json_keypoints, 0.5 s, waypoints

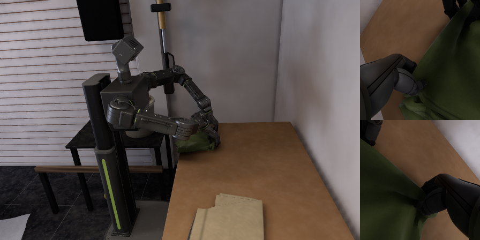R 484 125 19, -13 -1 -99, 99 8 -13, 6, tips 15 35 102, 17 54 105, 4 53 105, -11 52 103, -24 51 92. L 463 279 21, -31 4 -95, -94 13 31, 2, tips 15 -37 101, 18 -52 105, 3 -51 105, -11 -48 103, -24 -49 92. Base. Camera 565 -1321 888, -16 89 -43, 99 14 -8
{"right": {"points": [499.3, 125.6, 137.5, 471.0, 123.6, 20.2, 496.6, 125.6, 16.9], "thumb": [15.5, 35.5, 102.1], "index": [17.4, 54.4, 105.0], "middle": [3.7, 53.5, 104.8], "ring": [-11.2, 51.8, 102.6], "little": [-23.5, 51.1, 92.1]}, "left": {"points": [499.9, 273.2, 135.1, 452.3, 280.0, 24.6, 473.2, 277.1, 17.6], "thumb": [14.8, -36.9, 101.1], "index": [18.3, -52.5, 105.1], "middle": [3.0, -50.9, 104.8], "ring": [-11.1, -48.4, 102.7], "little": [-23.6, -49.0, 92.0]}, "base": [0.0, 0.0, 0.000]}

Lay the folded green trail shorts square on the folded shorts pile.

{"right": {"points": [499.3, 125.1, 134.3, 473.8, 123.1, 16.6, 493.6, 124.5, 14.0], "thumb": [16.1, 54.9, 92.5], "index": [17.0, 39.6, 99.7], "middle": [3.6, 47.4, 102.4], "ring": [-10.8, 49.6, 101.8], "little": [-23.2, 52.5, 91.8]}, "left": {"points": [497.1, 274.5, 133.1, 450.2, 281.2, 22.4, 469.0, 278.6, 16.1], "thumb": [16.1, -56.6, 91.1], "index": [16.9, -35.6, 99.1], "middle": [3.6, -41.5, 101.2], "ring": [-10.4, -44.0, 101.8], "little": [-23.5, -46.3, 92.0]}, "base": [0.4, 0.0, 0.000]}
